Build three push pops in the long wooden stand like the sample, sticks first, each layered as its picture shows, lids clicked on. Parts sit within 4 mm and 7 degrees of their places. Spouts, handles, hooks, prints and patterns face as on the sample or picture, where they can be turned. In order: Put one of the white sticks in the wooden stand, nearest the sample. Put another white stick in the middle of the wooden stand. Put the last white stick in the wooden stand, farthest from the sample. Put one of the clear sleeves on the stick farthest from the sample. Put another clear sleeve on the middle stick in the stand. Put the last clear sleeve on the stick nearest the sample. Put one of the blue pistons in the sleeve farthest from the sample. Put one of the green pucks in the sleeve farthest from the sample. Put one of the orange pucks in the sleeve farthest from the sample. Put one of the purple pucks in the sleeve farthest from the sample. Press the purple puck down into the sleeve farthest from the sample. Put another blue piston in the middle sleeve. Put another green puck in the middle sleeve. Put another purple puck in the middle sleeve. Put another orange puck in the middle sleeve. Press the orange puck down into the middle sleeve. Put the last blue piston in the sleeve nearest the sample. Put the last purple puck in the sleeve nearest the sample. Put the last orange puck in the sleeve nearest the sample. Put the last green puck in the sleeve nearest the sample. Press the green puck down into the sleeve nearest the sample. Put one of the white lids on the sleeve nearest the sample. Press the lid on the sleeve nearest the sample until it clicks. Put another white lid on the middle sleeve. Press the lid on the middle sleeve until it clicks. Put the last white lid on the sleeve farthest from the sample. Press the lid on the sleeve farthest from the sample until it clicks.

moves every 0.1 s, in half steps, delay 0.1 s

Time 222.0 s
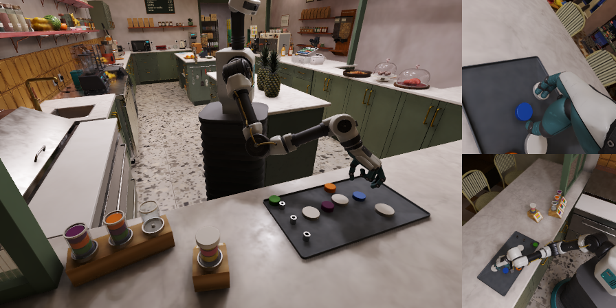C529 R618625422500600500579500439055t515512625i524582625m506582625r490540566l479539559e528606461

R499522498
R498506501
hold
hold
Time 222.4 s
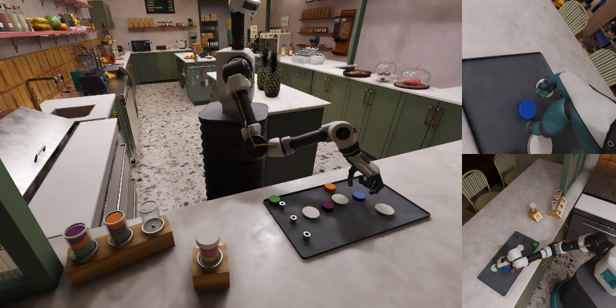C529 R617630421500600500580500440055t515512625i524582625m506582625r490540566l479539559e526608462

hold
hold
R500514503
R501534504
R501540504
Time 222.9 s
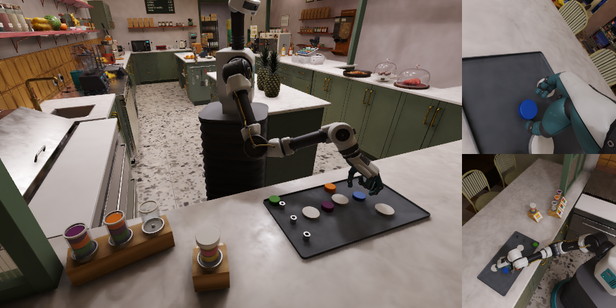C529 R617632421500600500580500440055t515512625i524582625m506582625r490540566l479539559e526608463

R501532502
R498518501
hold
R500498503
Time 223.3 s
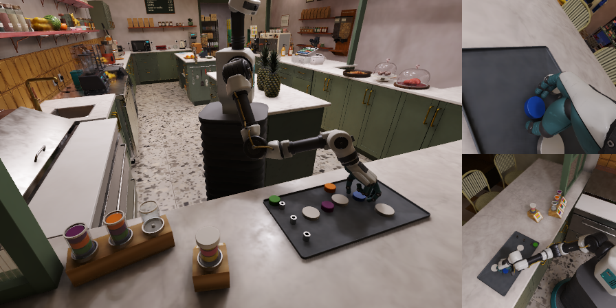C529 R618639421500600500580500440055t515512625i524582625m506582625r490540566l479539559e526610465

hold
Rt500505500i500495500m500496501
hold
Ri500495500m500495500
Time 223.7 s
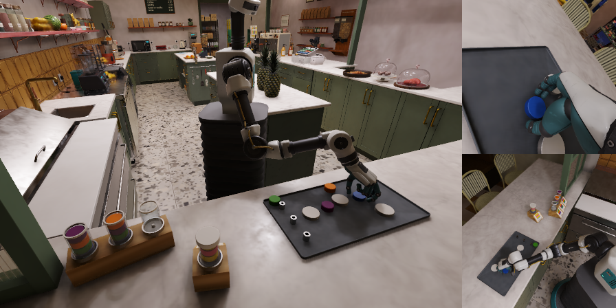C529 R618639421500600500580500440050t515514625i524579625m506580625r490540566l479539559e526610465

Rt500504500i500495500m500494500
Rt500504500i500495500m500494500
Rt500504500i500495500m500495500
Rt500500499i500495500m500499500
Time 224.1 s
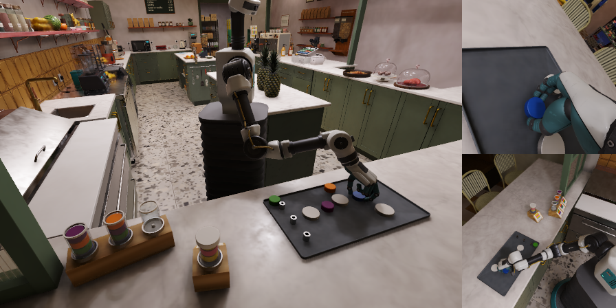C529 R618639421500600500580500440040t515518625i524573626m506573626r490540566l479539559e526610465

Rt500505499i500498499m500498499
Rt501513498i499496499m500494498r500500498l500500498
Rt502521496i499493498m500491497r500500497
R497492503t502521495i499491498m500490497r500500497l500500497
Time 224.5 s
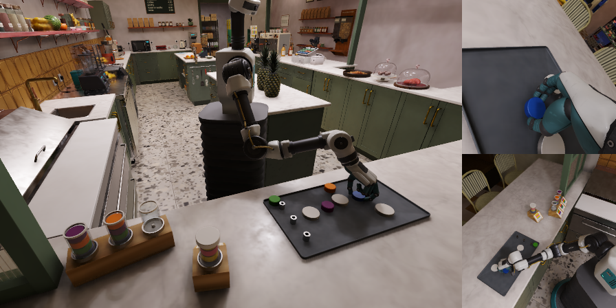C529 R618639421500600500580500440038t515519624i524572625m506572625r490540566l479539559e526610465

R496472498500502500500t501521495i499490498m500489497r500500497
R492450491500506500500r500500497l501501498
R481428472500514500500r500500497l501501498
R469418453500522500500r500500497l500501498
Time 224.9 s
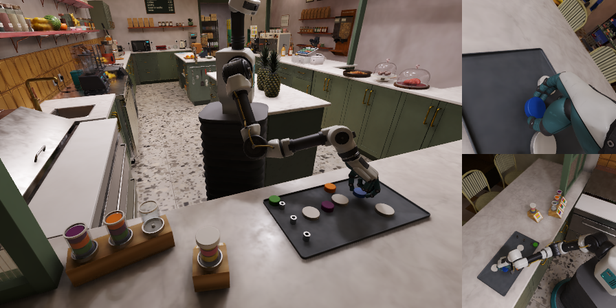C529 R617632419500600500578500437036t515521624i524571625m506572625r490540561l479540555e526609463

R463414439500526500500
R460418436500530500500i499490498r500501497l500500498
R458422433500530500500
R458426431500530500500l500501498
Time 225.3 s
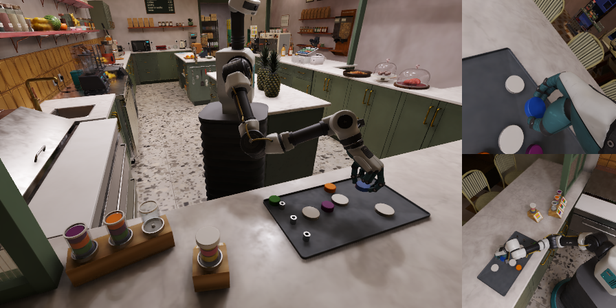C529 R609615406500600500563500423036t515521624i524571625m507572625r490541558l479541553e523599451

R456428429500532500500r499501499
R456430429500532500500
R455434428498530501500
R455442428498528501500t502520496r500501499
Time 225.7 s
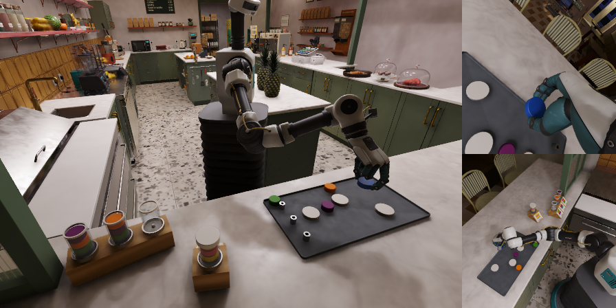C529 R599600390501600500544500410036t515521624i524571625m507572625r490542557l478542551e520587442

R461460441500520500500
R472478456500512500500
R483490478498506501500
hold
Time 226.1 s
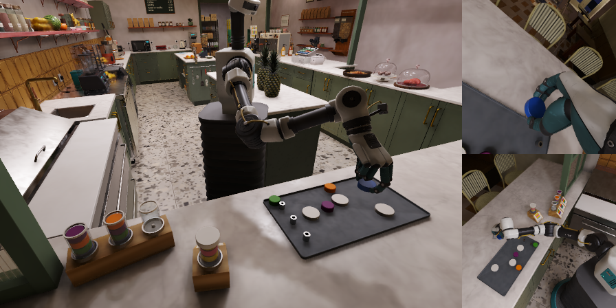C529 R592594378500600501532501405036t515520624i524571625m507572625r490542556l478542551e519579437

hold
R501496504
hold
hold
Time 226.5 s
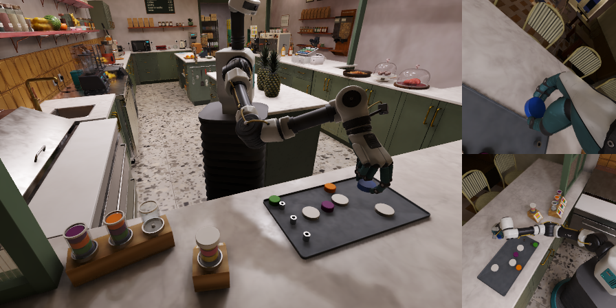C529 R592594378500600500531500405036t515520624i524571625m507572625r490542556l478542551e519579437

B500500494
B500500484
B500500472
B500500461
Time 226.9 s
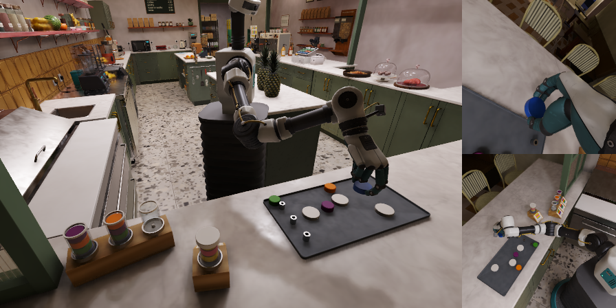C529 R586594375500600500528500404036t515520624i524571625m507572625r490542556l478542551e516579437

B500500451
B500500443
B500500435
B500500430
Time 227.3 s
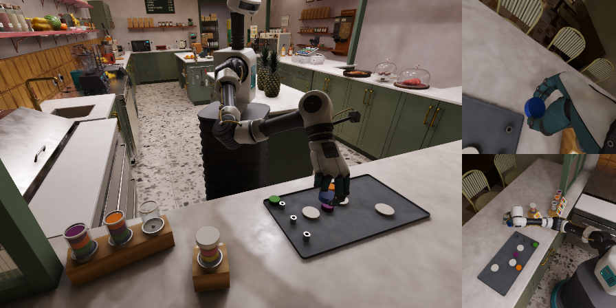C529 R557594366500600500513500401036t515520624i524571625m507572625r490542556l478542551e499579437

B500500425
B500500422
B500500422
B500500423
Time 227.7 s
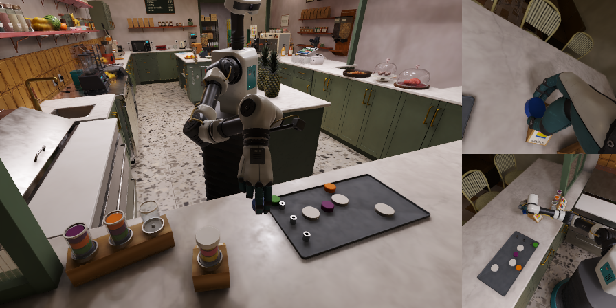C529 R512594360500600500490500400032t516523624i523568625m507571625r490542556l478542551e473579443

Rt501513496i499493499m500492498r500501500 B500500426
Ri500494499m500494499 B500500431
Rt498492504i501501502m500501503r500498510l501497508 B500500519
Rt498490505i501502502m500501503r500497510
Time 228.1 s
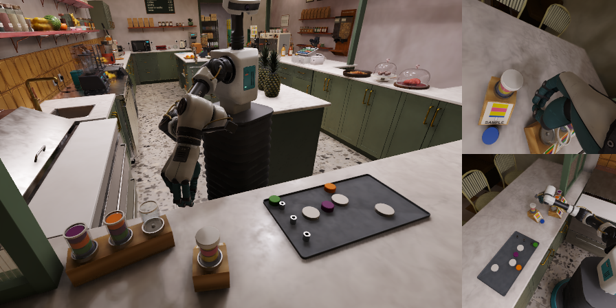C529 R472593365500600500470500405000t517543619i523557623m506558622r490543557l478542552e449579455

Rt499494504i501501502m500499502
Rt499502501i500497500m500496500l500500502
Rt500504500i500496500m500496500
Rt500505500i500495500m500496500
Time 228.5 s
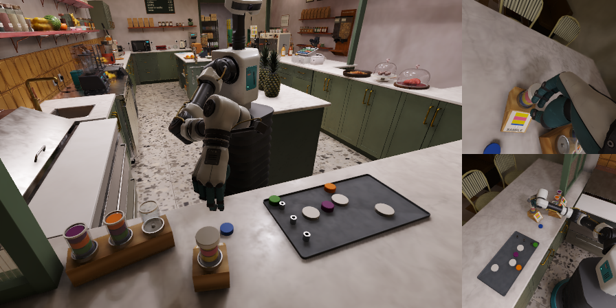C529 R492594361499600500479500402007t515536624i524558625m506557625r490540566l479539559e458579449

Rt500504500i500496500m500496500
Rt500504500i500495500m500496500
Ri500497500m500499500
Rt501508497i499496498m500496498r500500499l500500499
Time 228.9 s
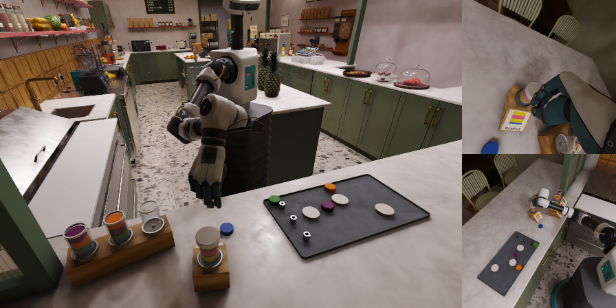C529 R490594362500600500479500402000t515541624i524553625m506552625r490540566l479539559e458579450

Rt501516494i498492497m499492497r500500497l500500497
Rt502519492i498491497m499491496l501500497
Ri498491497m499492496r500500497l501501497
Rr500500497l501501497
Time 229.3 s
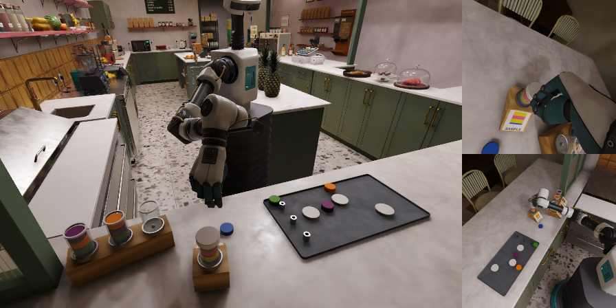C529 R491594362500600500479500402000t515545623i524551625m506550624r490540563l479539557e458579450

Ri498492496r500500497
R507498505t501514494i498494497m500494497
R524500516500496500500t500500498i500505500m500506500r500500501l500500501
R545506527500488500500t499478501i501520502m500519501r500500502l501499502
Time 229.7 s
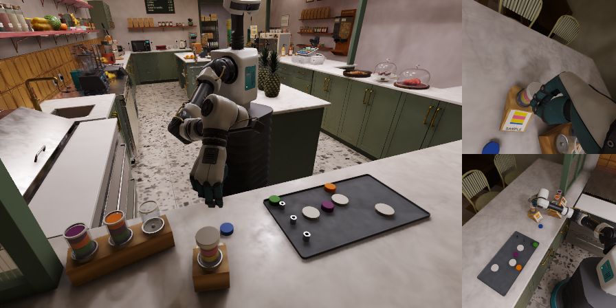C529 R492594362500600500479500402000t515545623i524551625m506550624r490540560l479540554e458579450

R563520535500478500500t499466501i501528501m500530501l500499505
R573534540500470500500i500521500m500525501r500500502
R571542539500466500500t500485500i499513499r500500502
R566544535500464500500r500500502
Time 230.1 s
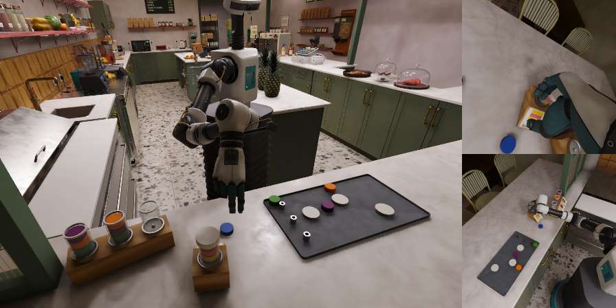C529 R505600369499600500497500400051t514514624i524578626m506580626r490540563l479539559e461585452

R560544535500464500500i499502500r500500502
R557544532502466499500t501500500m501500500
R557546532502466499500
R557546532499464498500
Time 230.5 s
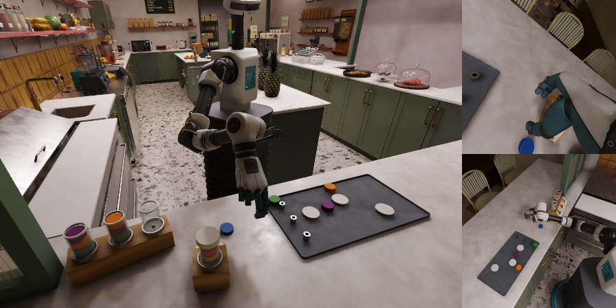C529 R518610376500600500523501403056t515511624i523582626m506582626r490540565l479539559e464593456

R556546531499464498500
R556548531500464500500
R560550532500466500500
R560546532500468500500
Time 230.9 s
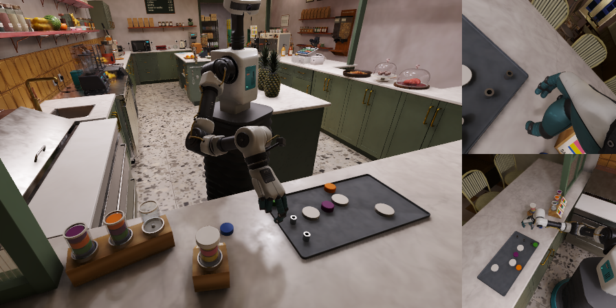C529 R531621382499600500549500413056t515511624i523582626m507582626r490540565l479539559e469600461

R551536527499478498500
R535524522499486498500
R516510512
R504500505
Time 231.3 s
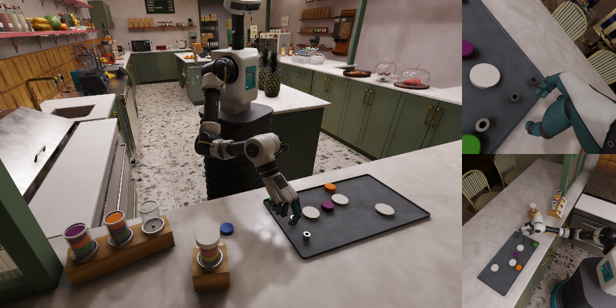C529 R540629387500600500561500421056t515511624i523582626m507582626r490540565l479539559e477606465

R500496503
hold
B500500498
B500500487
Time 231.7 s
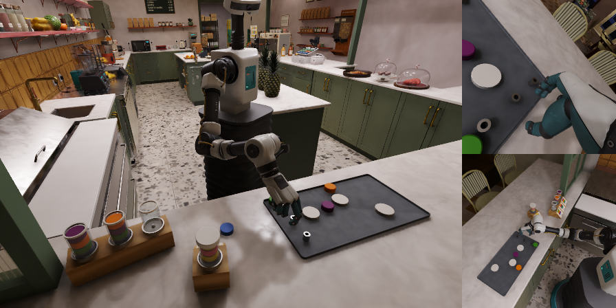C529 R540629387500600500561500421056t515511624i523582626m507582626r490540565l479539559e478606466

B500500470
B500500453
B500500443
B500500439
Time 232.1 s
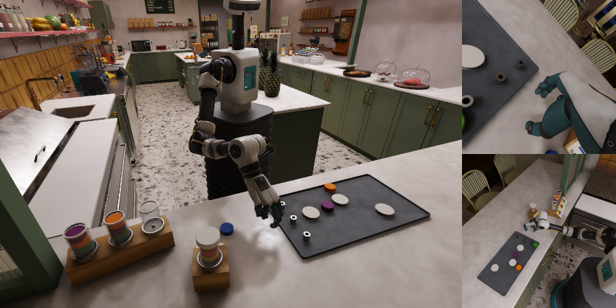C529 R522629385500600500552500415056t515511624i523582626m507582626r490540565l479539559e470606469

B500500443
B500500454
B500500470
hold
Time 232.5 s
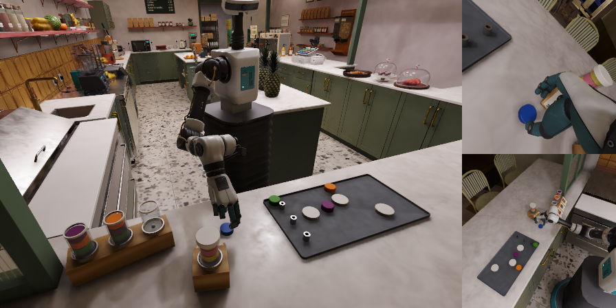C529 R495629385500600500538499408056t515511624i523582626m507582626r490540565l479539559e456606477

hold
R503500500 B500500500
R506510500
R511522501
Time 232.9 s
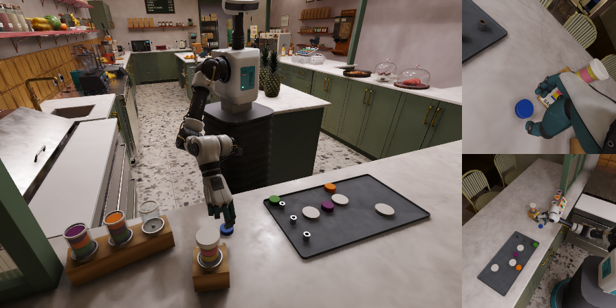C529 R493629385500600500537500407056t515511624i523582626m507582626r490540565l479539559e455606478

R511532501500498500500
R507536502
R503534503
R503526503
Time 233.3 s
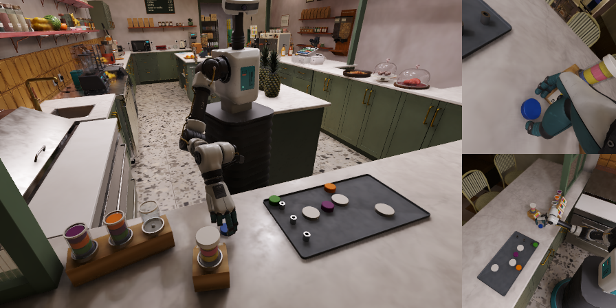C529 R495637385500600500538500408056t515511624i523582626m507582626r490540565l479539559e457608480

R501512502
R500502503
hold
hold
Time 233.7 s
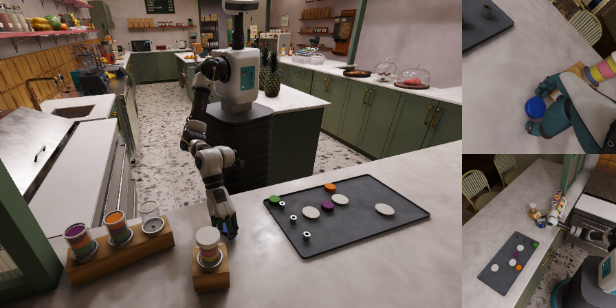C529 R495640385500600500538500408056t515511624i523582626m507582626r490540565l479539559e458609481

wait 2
R501494502t500505501i500495500m500495500
R501492502
Rt500505500i500495500m500495500
Rt500504500i500494500m500494500
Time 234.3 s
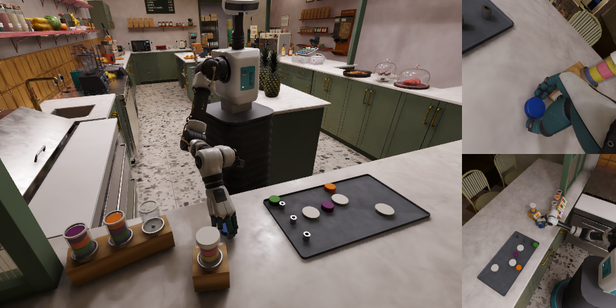C529 R495640385500600500538500408048t515515625i523578626m507579626r490540565l479539559e458609481

Rt500505500i500494500m500494500
Rt500504500i500494500m500494500
Rt500500499m500499500
Rt500508499i500496499m499496499
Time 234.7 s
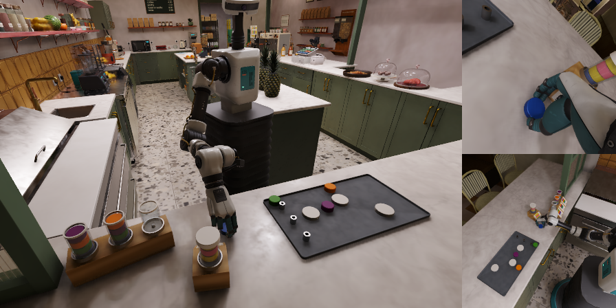C529 R495640385500600500538500408039t515518625i523571626m507573626r490540565l479539559e458609481

Rt501517496i500494498m499493497r500500498l500500498
R500494503t502523495i499491498m499491497r500500497
R500474503t502521495i499490498m500491497l501500497
R497448503i499489498m500490497r500500497
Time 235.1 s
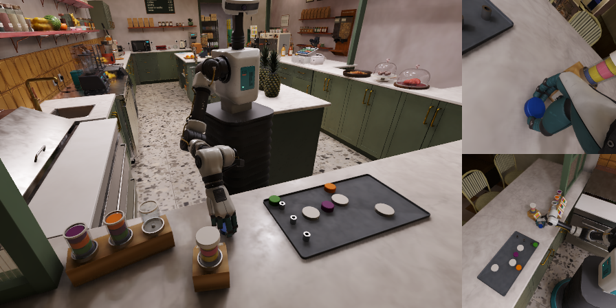C529 R495639385500600500538500408036t515520624i524571626m506572625r490540563l479539558e458609481

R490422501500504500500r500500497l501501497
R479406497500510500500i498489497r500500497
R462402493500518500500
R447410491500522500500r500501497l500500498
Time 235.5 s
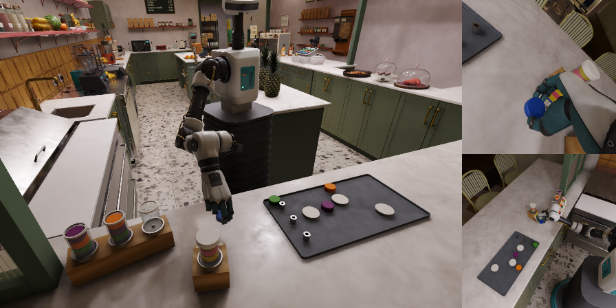C529 R492622384500600499533499406036t515520624i524571626m506572625r491540560l479540554e454605477

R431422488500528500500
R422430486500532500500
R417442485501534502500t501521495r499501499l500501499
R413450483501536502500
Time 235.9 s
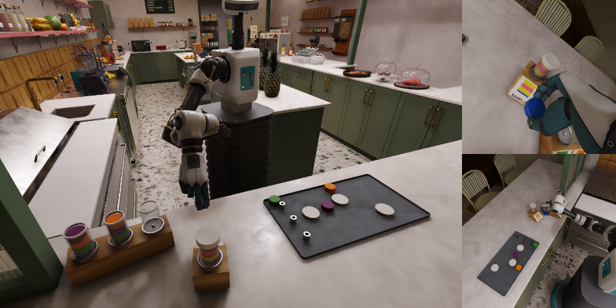C529 R478608382500600500515499401036t515520624i524571625m506572625r491540557l479540553e444595472

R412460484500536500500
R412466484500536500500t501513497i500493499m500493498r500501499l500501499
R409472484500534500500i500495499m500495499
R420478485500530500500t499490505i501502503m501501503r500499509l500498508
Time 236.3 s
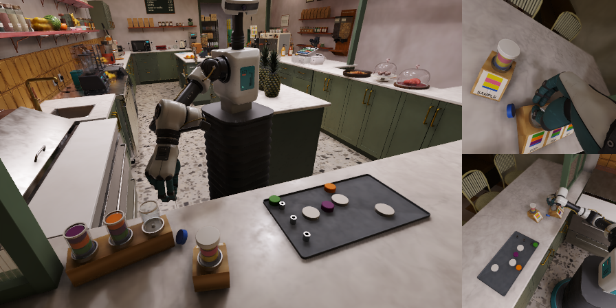C529 R457599377500600500485500401003t516542620i523559623m506561622r490542556l478541551e433585470

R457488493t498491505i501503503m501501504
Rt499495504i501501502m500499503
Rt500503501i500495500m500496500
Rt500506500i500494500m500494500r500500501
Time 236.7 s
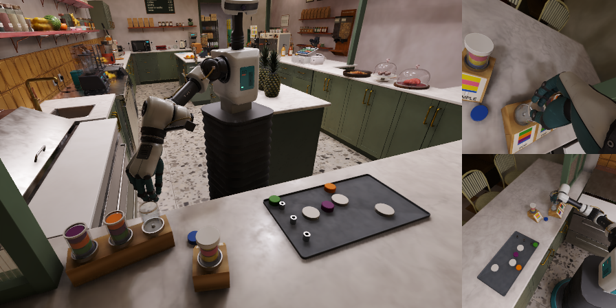C529 R448597375500600500475500403011t515534625i524560626m506560626r490540565l478539559e429580470

R500496503t500507500i500494500m500494500
Rt500504500i500496500m500497500
R514498504500504500500t500485500i500515500m500514500
R537502505500510500500t500473500i501523500m500526500
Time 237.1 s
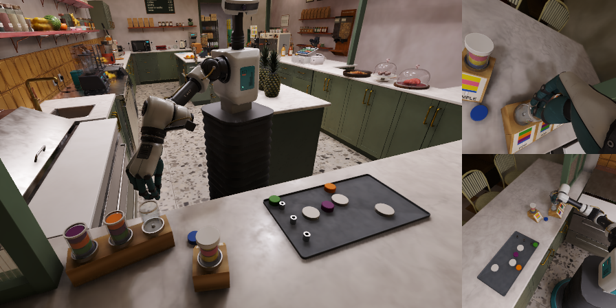C529 R448597376500600500475500403000t515540625i524554626m506555626r490540566l478539560e429580470

R558516505500520500500i500520499m500521499
R568538507500530500500t500487499i500513499m500512499
R568562507500532500500
R559578507500530503500
